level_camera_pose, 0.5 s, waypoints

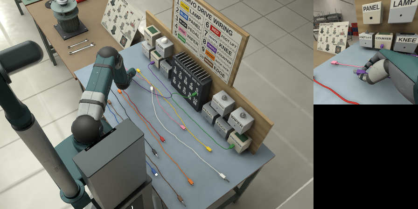R -196 1317 1221, -42 71 56, 78 -4 63, 2, tips 15 33 124, 16 57 125, 6 44 66. Base. Camera 2158, 0 80 59, 100 0 0
R451829555458571556578496563002t500500500i500500500m500500500 B500500500

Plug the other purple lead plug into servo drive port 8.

R456815546452556568587543526000t502511496i501490497m500501498
